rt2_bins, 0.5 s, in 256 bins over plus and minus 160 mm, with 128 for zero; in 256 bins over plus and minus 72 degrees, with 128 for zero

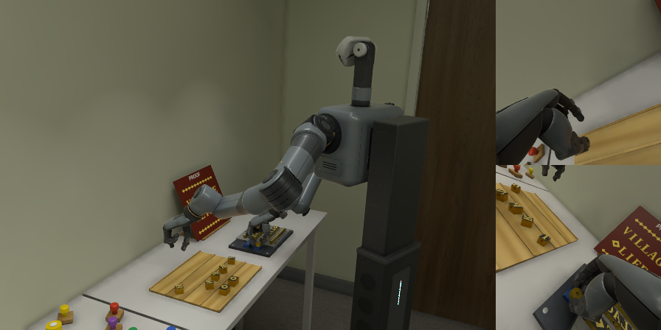R 364 160 840, 0 1 -100, 76 64 1, 16, tips 16 30 123, 25 63 124, 6 62 123, -13 40 61. L 366 530 934, 3 1 -100, -79 -61 -3, 16, tips 16 -24 123, 25 -68 125, 6 -44 75, -13 -40 66. Base. Camera -854 1256 1613, 73 -62 -27, -64 -77 2

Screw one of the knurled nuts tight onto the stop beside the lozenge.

0 129 128 128 128 127 24 250 127 121 130 128 132 129 128 130 129 128 128 128 128 128 128 128 128 128 212 128 128 128 128 128 128 128 128 128 128 128 128 128 128 128
